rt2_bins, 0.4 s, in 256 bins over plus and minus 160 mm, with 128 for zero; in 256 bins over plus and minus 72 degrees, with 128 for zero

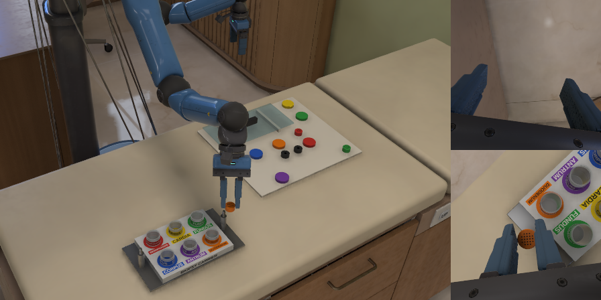R 196 -846 896, -15 -47 -87, -95 30 0, 25. L 529 67 816, 0 0 -100, 0 100 0, 94. Base. Camera -171 -1821 1925, 26 73 -63, 95 -30 4

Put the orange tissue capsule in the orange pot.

0 88 103 114 128 128 128 193 128 128 128 128 128 128 0 128 128 128
